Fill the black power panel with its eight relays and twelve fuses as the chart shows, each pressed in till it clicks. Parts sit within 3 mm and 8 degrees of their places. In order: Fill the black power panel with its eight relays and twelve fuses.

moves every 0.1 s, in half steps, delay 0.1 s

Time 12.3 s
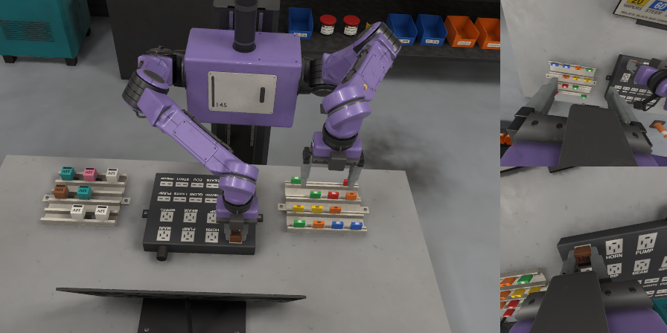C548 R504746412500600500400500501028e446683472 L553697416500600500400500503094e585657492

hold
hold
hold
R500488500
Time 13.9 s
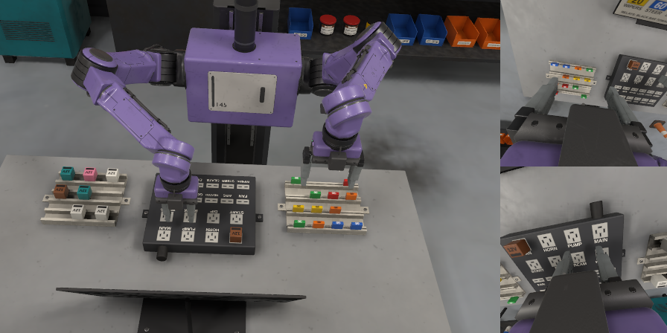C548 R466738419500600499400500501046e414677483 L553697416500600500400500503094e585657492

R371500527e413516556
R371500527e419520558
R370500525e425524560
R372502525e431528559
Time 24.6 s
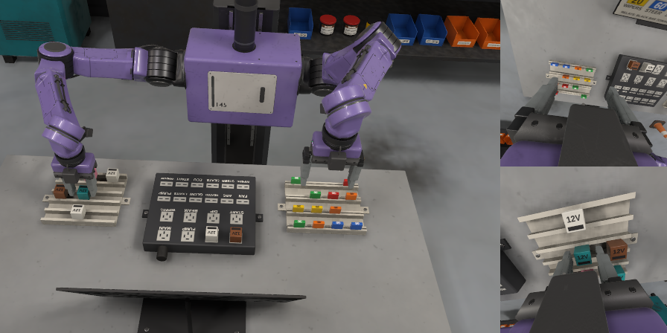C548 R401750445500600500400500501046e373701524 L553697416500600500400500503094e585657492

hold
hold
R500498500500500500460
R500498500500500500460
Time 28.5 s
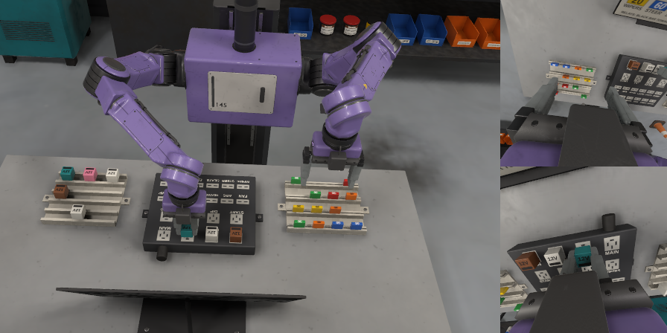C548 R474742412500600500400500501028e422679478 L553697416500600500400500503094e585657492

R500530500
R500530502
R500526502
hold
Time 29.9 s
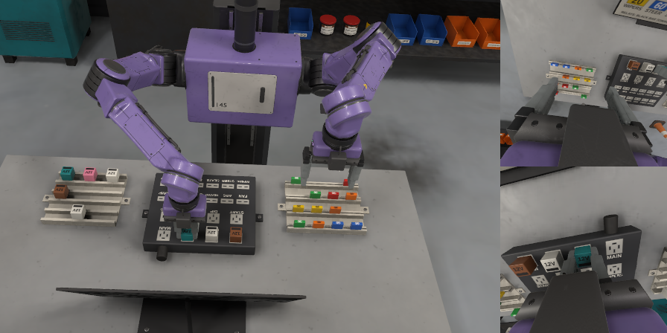C548 R474746412500600500400500501030e422680477 L553697416500600500400500503094e585657492

R500498500
R500496500
R500476500e500498500
R498456502
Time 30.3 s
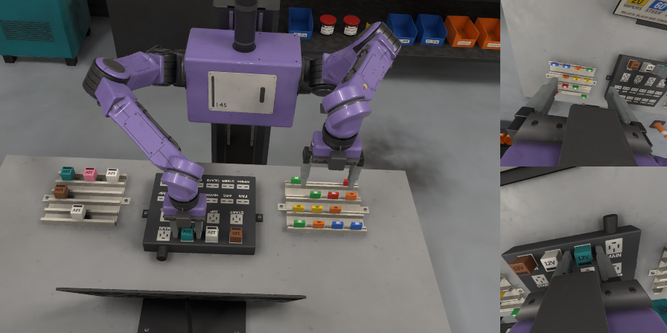C548 R474745412500600500400500501046e422680478 L553697416500600500400500503094e585657492

R484452510
R466468523
R439486541
R417496556e415492550
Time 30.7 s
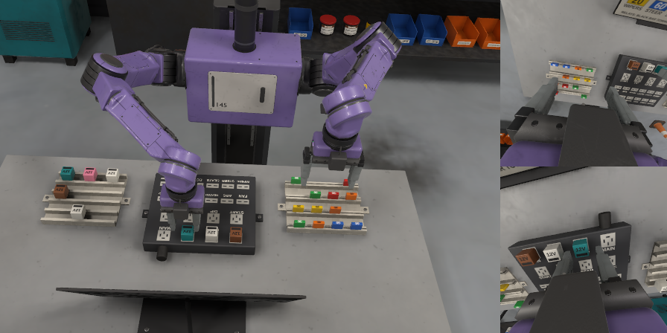C548 R472739414500600499400500501046e419677480 L553697416500600500400500503094e585657492

R401500566502500500500e401500560
R396500572e397506570
R394500574e402512576
R394500574e406520582
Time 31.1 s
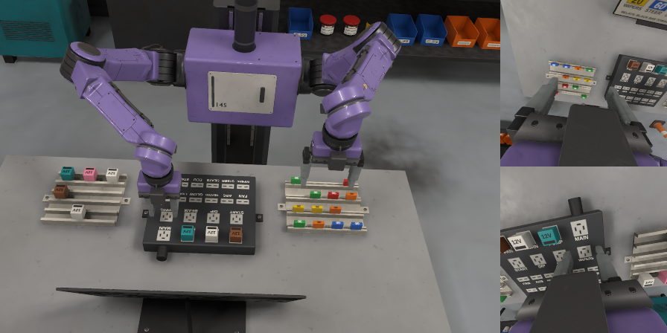C548 R456738424500600499400500501046e404677490 L553697416500600500400500503094e585657492

R394500574
R392500574
R392500574
R392502574
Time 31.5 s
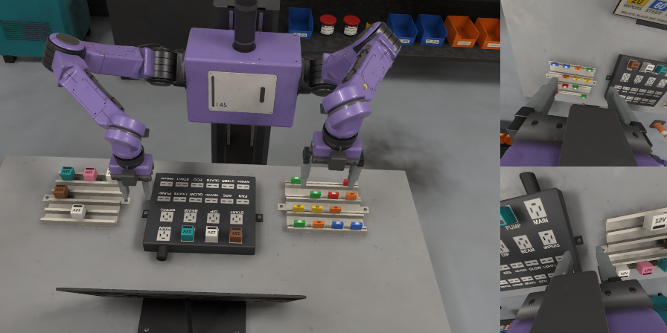C548 R438738437500600499400500501046e388681505 L553697416500600500400500503094e585657492

R394502574e436572591
R394502572e444586589
R395504570e454598585
R399508568e466606577
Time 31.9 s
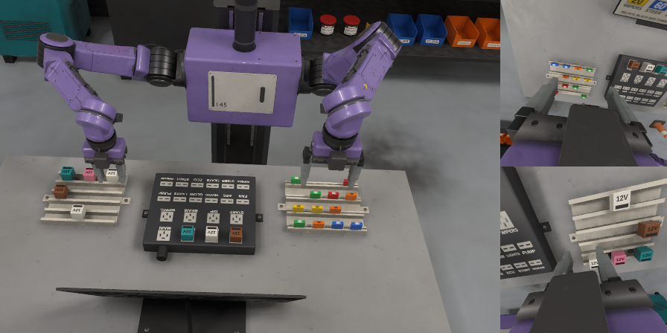C548 R419738450501600499400501501046e376693521 L553697416500600500400500503094e585657492

R413516560
R429524548
R457530529
R478532514
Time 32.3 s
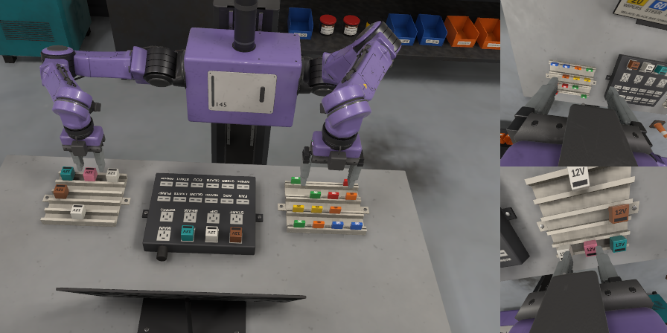C548 R404740460501600499400501501046e371711534 L553697416500600500400500503094e585657492

R494524504
hold
hold
hold
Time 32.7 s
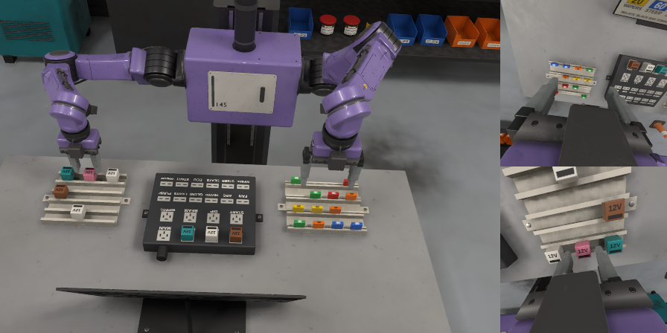C548 R401745462500600500400500501046e371715536 L553697416500600500400500503094e585657492

R500514500
R500528500
R500534500
R502530502
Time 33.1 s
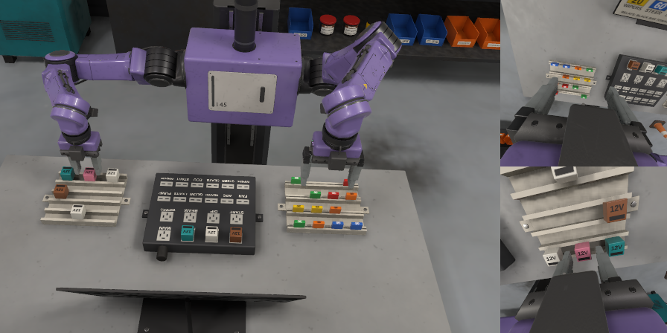C548 R401747462500600500400500501046e371716536 L553697416500600500400500503094e585657492

R500520502
hold
R500502500
hold
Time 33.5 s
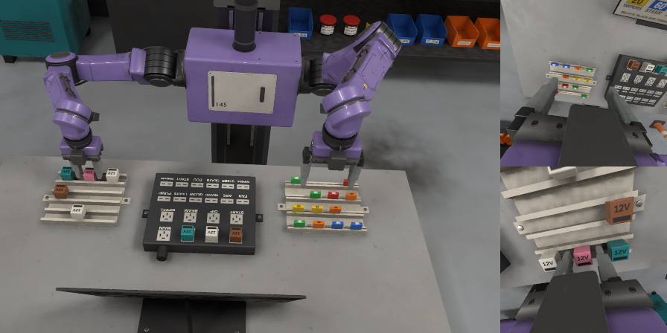C548 R401751462500600500400500501046e371717537 L553697416500600500400500503094e585657492

hold
R500500500500500500460
R500500500500500500460
R500500500500500500469
hold
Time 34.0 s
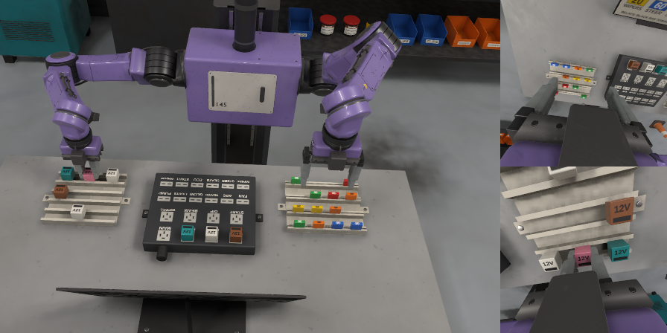C548 R401751462500600500400500501028e371717537 L553697416500600500400500503094e585657492

R500486500
R500464500
R502440498
R508426494
R526430479
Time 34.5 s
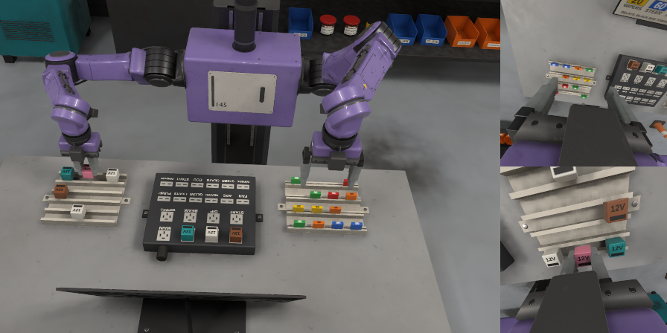C548 R401746462500600500400500501028e371715536 L553697416500600500400500503094e585657492

R549442459
R575460436
R592478422
R602492412
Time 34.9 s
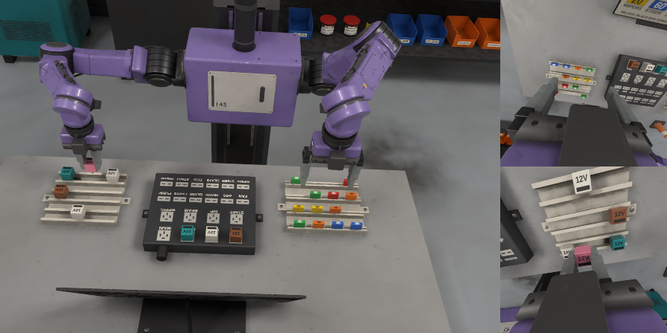C548 R408735456500600501400500501028e372702528 L553697416500600500400500503094e585657492

R606498410e556422401
R606500410
R606502410
R606502410
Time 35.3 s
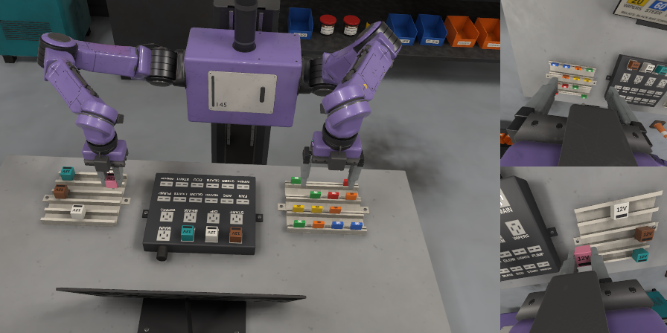C548 R426734441499600501400499501028e382685511 L553697416500600500400500503094e585657492

R606502410
R606502412e592482408
R602504414
R590512422
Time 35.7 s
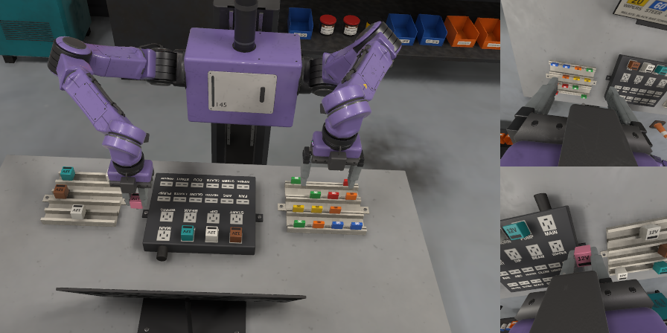C548 R444734425499600501400499501028e397678494 L553697416500600500400500503094e585657492

R573524436
R549532457
R525536475
R508530490
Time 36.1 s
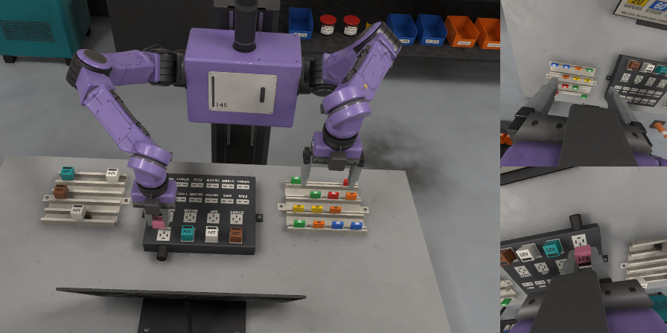C548 R458737414500600501400500501028e411679483 L553697416500600500400500503094e585657492

hold
R498508500
hold
hold
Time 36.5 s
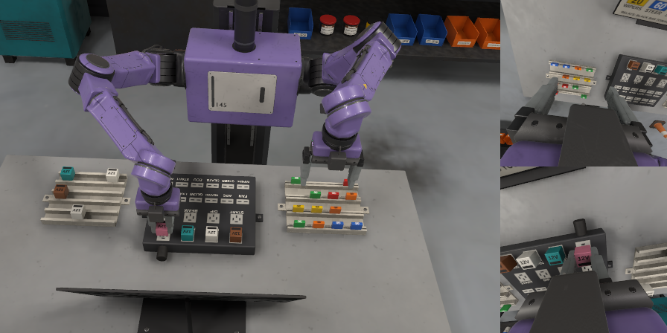C548 R459741412500600500400500501028e412680482 L553697416500600500400500503094e585657492

hold
R498504500
R498510500
R500520500e494514496
R500526500
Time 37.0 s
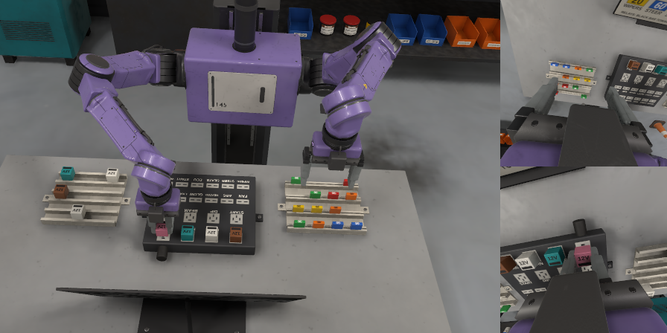C548 R459742412500600500400500501028e412681482 L553697416500600500400500503094e585657492

R500530500
R500530500
R500526500
hold
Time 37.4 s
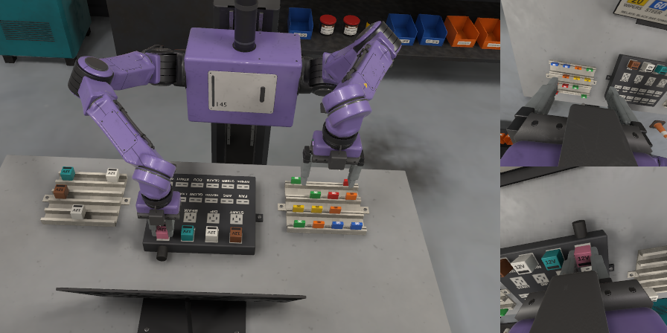C548 R459745412500600499400500501028e411682481 L553697417500600500400500503094e585657492

R500508500
R500500500
R500498500
hold
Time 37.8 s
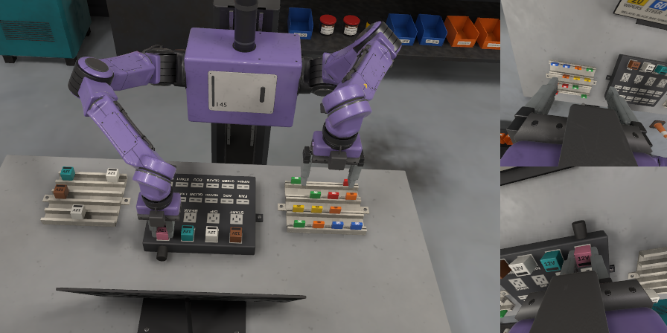C548 R459746412500600500400500501028e411683481 L553697416500600500400500503094e585657492

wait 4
R500496500
hold
hold
R500496500500500500518
hold
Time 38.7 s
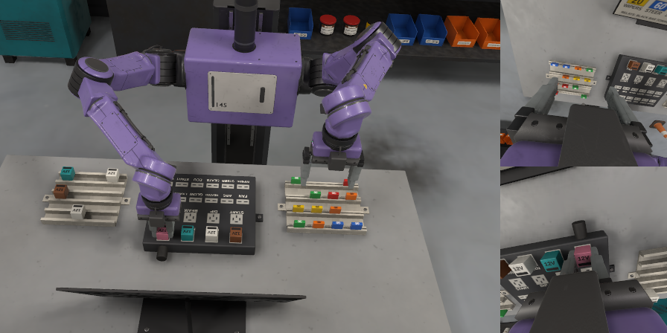C548 R459746412500600500400500501028e411682481 L553697416500600500400500503094e585657492

hold
hold
R500488502
R500464502
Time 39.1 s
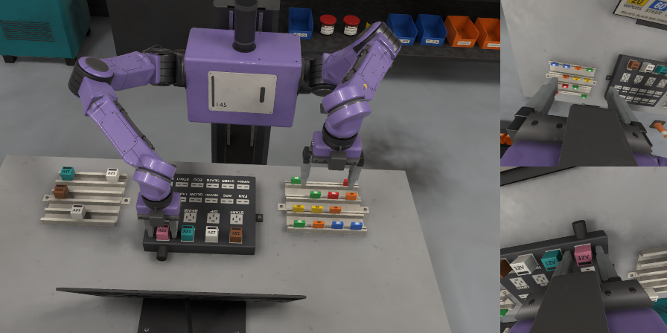C548 R459745412500600500400500501046e411682481 L553697416500600500400500503094e585657492

R490452506
R472460513e478488520
R445480525e453498531
R417492536e429506548
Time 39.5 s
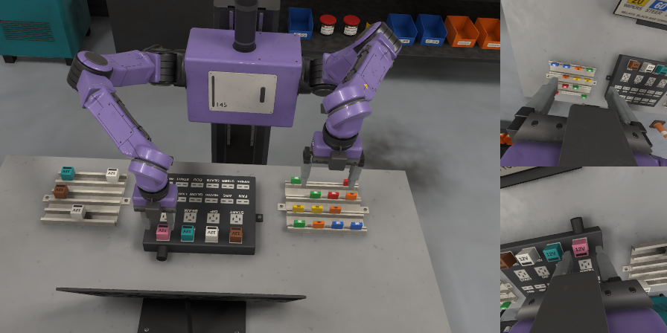C548 R456738414500600500400500501046e410680483 L553697416500600500400500503094e585657492

R393498546e417510560
R383500555e411516570
R377500557e414522576
R377498557e420528578
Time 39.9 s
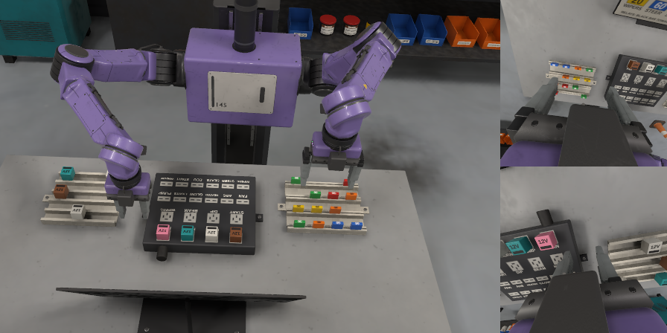C548 R438738422500600500400500501046e397681492 L553697416500600500400500503094e585657492

R375500555e428534580
R377500557e434540581
R377500557
R375500557
